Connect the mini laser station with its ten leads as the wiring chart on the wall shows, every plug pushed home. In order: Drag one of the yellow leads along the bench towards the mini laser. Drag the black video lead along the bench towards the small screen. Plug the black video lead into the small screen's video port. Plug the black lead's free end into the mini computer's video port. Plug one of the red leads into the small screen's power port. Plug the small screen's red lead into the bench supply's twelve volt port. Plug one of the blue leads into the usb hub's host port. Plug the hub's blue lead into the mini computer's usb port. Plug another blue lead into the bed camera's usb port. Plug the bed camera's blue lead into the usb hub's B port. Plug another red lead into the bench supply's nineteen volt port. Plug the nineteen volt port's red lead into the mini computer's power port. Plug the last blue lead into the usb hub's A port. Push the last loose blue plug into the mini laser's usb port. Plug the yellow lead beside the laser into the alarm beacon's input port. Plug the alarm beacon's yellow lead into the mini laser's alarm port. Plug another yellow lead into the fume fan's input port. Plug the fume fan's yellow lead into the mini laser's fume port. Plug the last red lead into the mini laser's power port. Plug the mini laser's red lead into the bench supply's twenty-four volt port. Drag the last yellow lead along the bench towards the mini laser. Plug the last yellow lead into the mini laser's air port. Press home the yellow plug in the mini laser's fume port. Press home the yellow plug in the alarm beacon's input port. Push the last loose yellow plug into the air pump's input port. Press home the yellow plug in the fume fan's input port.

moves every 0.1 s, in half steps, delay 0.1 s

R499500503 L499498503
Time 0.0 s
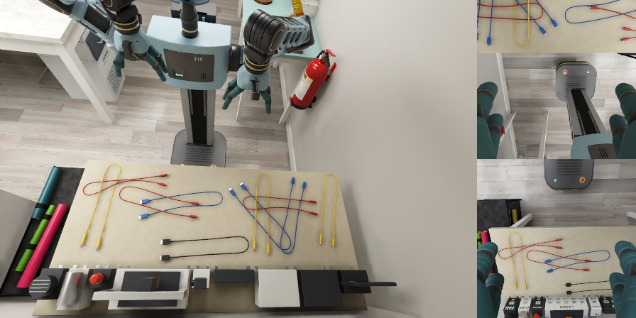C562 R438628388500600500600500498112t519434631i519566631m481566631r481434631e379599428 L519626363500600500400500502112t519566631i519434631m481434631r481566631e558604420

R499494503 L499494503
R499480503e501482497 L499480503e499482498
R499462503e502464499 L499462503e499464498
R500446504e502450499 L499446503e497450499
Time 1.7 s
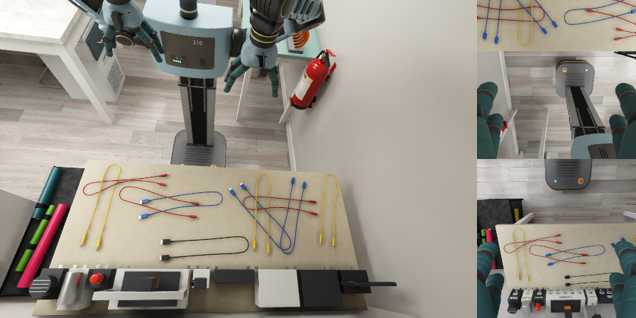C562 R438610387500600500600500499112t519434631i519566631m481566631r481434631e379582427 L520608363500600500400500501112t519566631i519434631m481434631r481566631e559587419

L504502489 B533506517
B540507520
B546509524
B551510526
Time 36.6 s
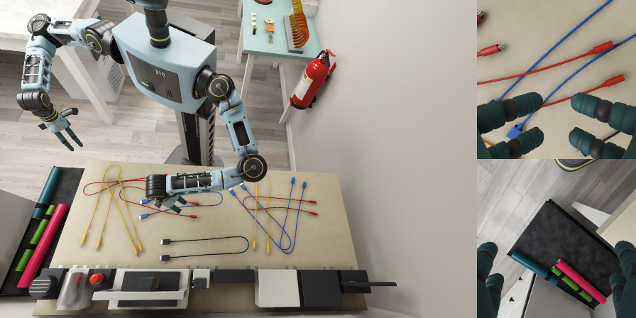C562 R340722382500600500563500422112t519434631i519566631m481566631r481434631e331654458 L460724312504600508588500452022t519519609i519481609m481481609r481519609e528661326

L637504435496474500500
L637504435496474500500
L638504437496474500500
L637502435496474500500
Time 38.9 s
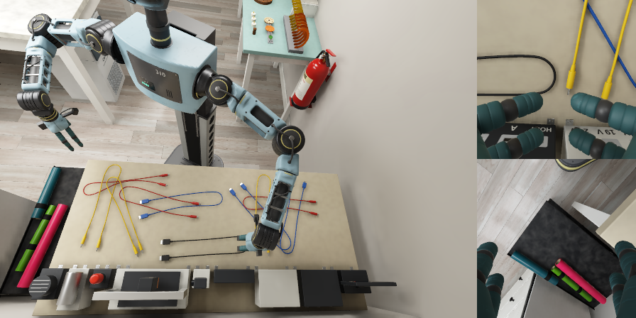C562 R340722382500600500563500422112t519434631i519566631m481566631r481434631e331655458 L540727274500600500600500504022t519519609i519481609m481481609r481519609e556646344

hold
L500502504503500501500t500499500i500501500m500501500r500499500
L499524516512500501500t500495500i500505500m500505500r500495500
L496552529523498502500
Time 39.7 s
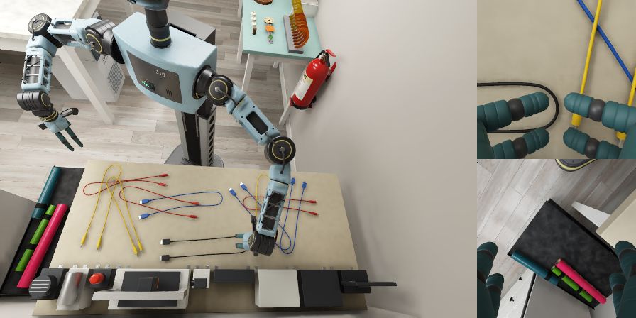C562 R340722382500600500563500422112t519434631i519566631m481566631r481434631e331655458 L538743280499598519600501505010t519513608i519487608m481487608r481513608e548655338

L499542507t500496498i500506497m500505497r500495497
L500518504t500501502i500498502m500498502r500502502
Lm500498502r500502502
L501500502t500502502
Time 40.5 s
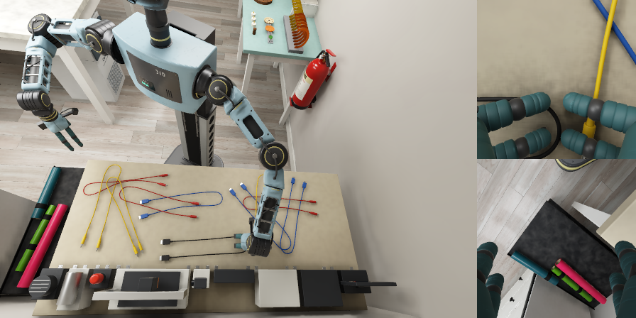C562 R340722382500600500563500422112t519434631i519566631m481566631r481434631e331655458 L538748281499598520600500505010t519513609i519487609m481487609r481512608e546657336

hold
Lt500495500i500505500m500504501r500497502
Lm500505500r500496501
Lt500495500i500505500m500505500r500495500
Lt500495500i500505500m500505500r500495500
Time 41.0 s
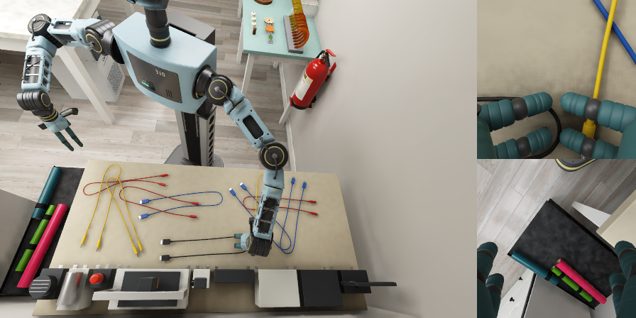C562 R340722382500600500563500422112t519434631i519566631m481566631r481434631e331655458 L538748281499598520600500505004t519510609i519490609m481490609r481510609e546657336

L501502502t500495500i500505500m500505500r500496501
Lt500495500i500505500m500505500r500496501
Lt500494499i500506499m500505500r500496501
Lm500506499r500495500
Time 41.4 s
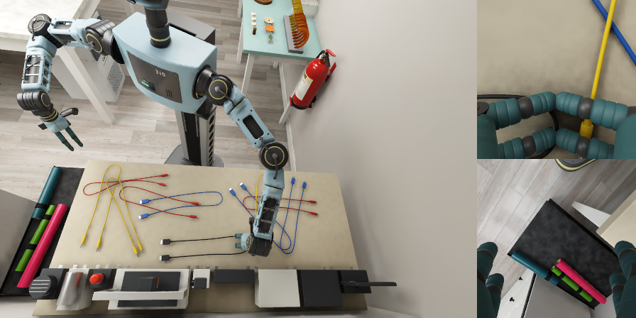C562 R340722382500600500563500422112t519434631i519566631m481566631r481434631e331655458 L538748281499598520600500505000t519505610i519493611m481494610r481506609e546657336

Li500507498m500506499
Lt500497497i500504496m500502498r500498498
Lt500495495i500508493m500506495r500494495
Lt500492492i500512489m500510491r500490492
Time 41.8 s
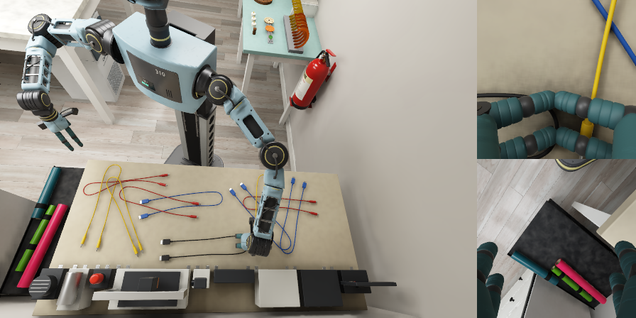C562 R340722382500600500563500422112t519434631i519566631m481566631r481434631e331655458 L538748281499598519600500505000t519504612i519493612m481494611r481506610e546657336

Lt500489490i500516486m500514488r500487489
Lt500490492r500487490
Lt500490492
L501498502500500500500m500513489
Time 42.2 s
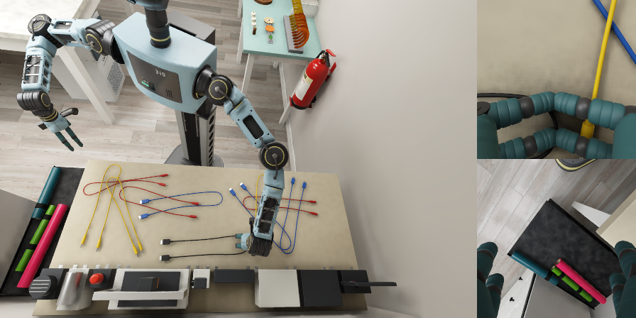C562 R340722382500600500563500422112t519434631i519566631m481566631r481434631e331655458 L538748281499598520600500505000t519504610i519494610m481495609r481505609e546657336

L501496502
L499490503
L496480502
L492468502
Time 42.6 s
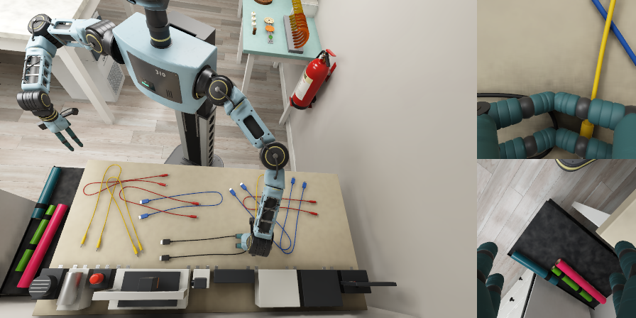C562 R340722382500600500563500422112t519434631i519566631m481566631r481434631e331655458 L538748281499598520600500505000t519503610i519494610m481495609r481505609e546657337

L486456503
L479448502
L469440500
L462432499
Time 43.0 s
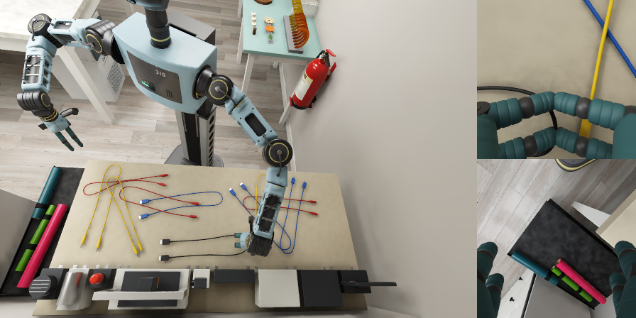C562 R340722382500600500563500422112t519434631i519566631m481566631r481434631e331655458 L536741281499598519600500505000t519503610i519494610m481495609r481505609e549654338

L450424498
L441418498
L429410497499498503500
L420404497495498504500
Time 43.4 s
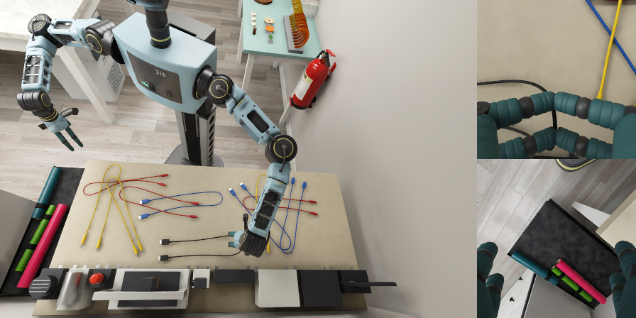C562 R340722382500600500562500422112t519434631i519566631m481566631r481434631e331655458 L528729280499598519600500505000t519503610i519494610m481495609r481505609e551650339

L411402496486498507500
L405404497478498511500
L396408497476498514500
L391408495475498517500
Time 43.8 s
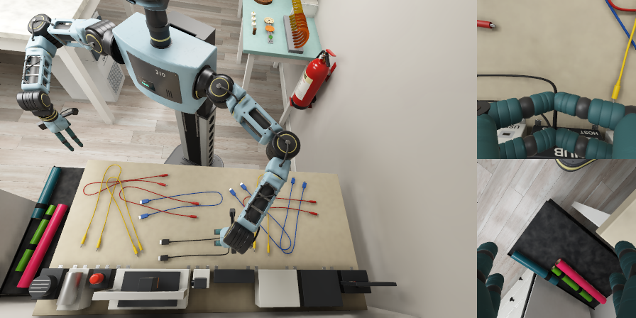C562 R340722382500600500563500422112t519434631i519566631m481566631r481434631e331655458 L513712278496599512600503506000t519503610i519494610m481495609r481505609e552646339

L388410494477500520500
L388410494477500522500
L391410495478500524500
L395408495479500526500e481490480
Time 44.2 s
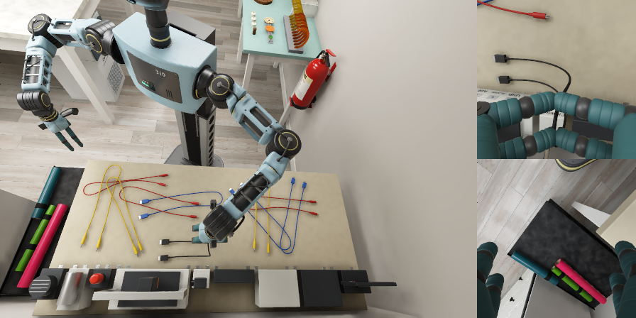C562 R340722382500600500563500422112t519434631i519566631m481566631r481434631e331655458 L494696277486599497599515505000t519503610i519494610m481495609r481505609e550645338

L401404497481498529500e482488482
L408402498482496531500e482486482
L412400503484492535500
L419400506487490537500
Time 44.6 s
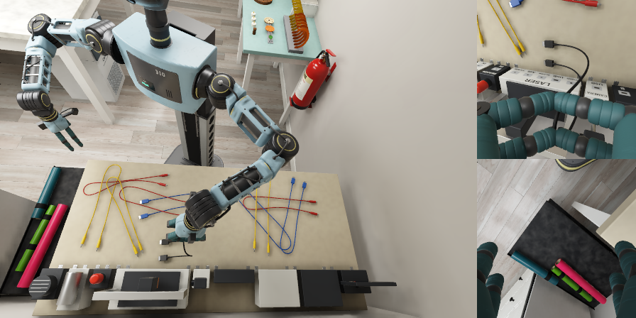C562 R340722382500600500563500422112t519434631i519566631m481566631r481434631e331655458 L475680275470594485595530504000t519503610i519494610m481495609r481505609e547643334

L423404515490488538500
L427408524495486540500i500515488
L434414532501482542500
L439420539507480541500
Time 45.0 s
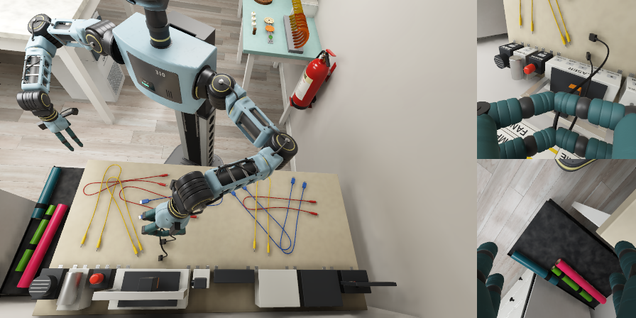C562 R340722382500600500563500422112t519434631i519566631m481566631r481434631e331655458 L461662277452584476586551508000t519503610i519494611m481495609r481505609e546641333

L447426542511480537500
L454434543518482531500
L461444543522482527500
L466454544522482523500
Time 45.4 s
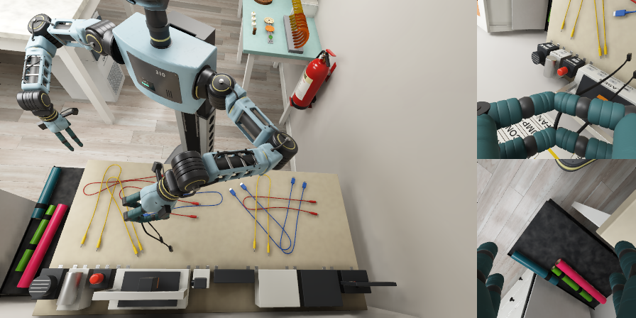C562 R340722382500600500563500422112t519434631i519566631m481566631r481434631e331655458 L449648284437573474569569523000t519503610i519494611m481495609r481505609e545640332

L471464541522484518500
L474474542521486516500
L478484537520488515500
L482490531517490512500
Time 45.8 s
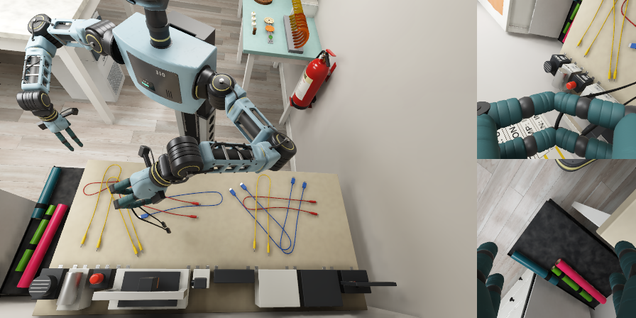C562 R340722382500600500563500422112t519434631i519566631m481566631r481434631e331655458 L444642291432569476559571537000t519503610i519494611m481495609r481505609e544640331

L487494524511494508500
L490496516507496505500
hold
hold
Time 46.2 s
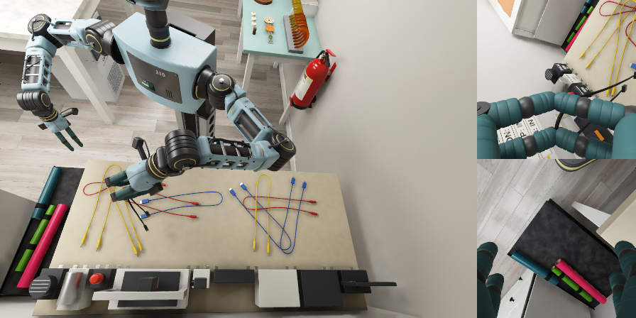C562 R340722382500600500563500422112t519434631i519566631m481566631r481434631e331655458 L441641295429567478553571546000t519503610i519494611m481495609r481505609e543640331

L502498504
hold
hold
hold
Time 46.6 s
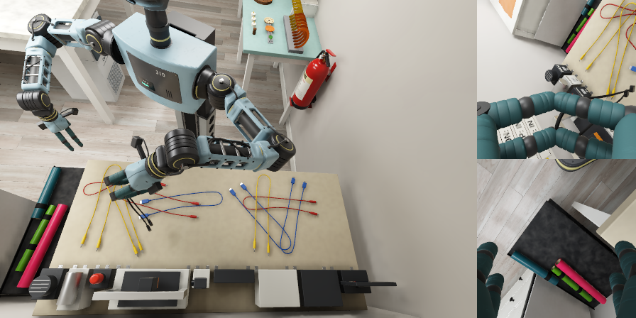C562 R340722382500600500563500422112t519434631i519566631m481566631r481434631e331655458 L441640295429567478552571547000t519503610i519494611m481495609r481505609e543640331

hold
L504500503
hold
hold
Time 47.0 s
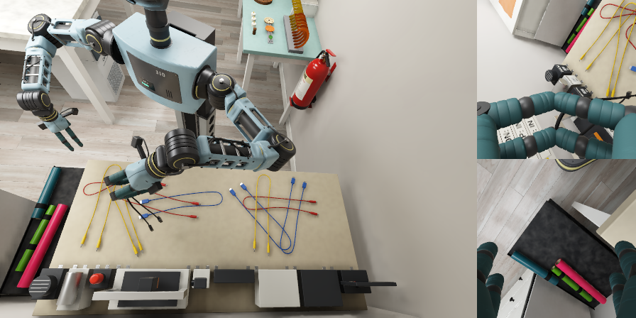C562 R340722382500600500563500422112t519434631i519566631m481566631r481434631e331655458 L441641295429567478552571547000t519503610i519494611m481495609r481505609e543640331

hold
hold
hold
B501503505
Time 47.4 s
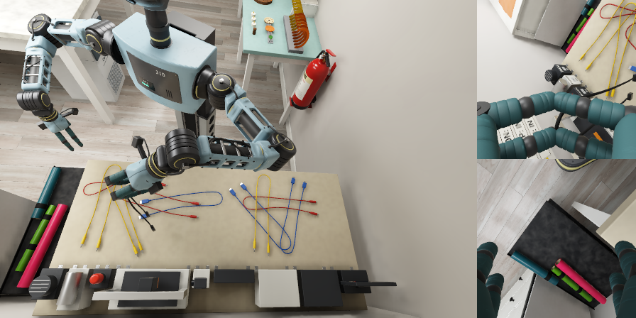C562 R340722382500600500563500422112t519434631i519566631m481566631r481434631e331655458 L441641295429567478552571547000t519503610i519494611m481495609r481505609e544640331

B504511519
B508521536
B511529550
B512532554
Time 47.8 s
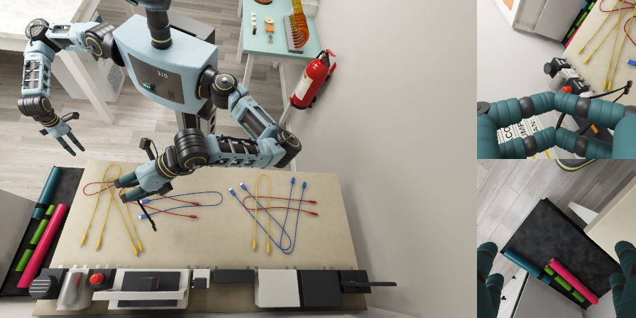C562 R344723374500600499567499425112t519434631i519566631m481566631r481434631e333655447 L450640293430567474550571549000t519503610i519494611m481495609r481505609e552640332

L510500497 B511529549
B508521536
B504510517
B501502504
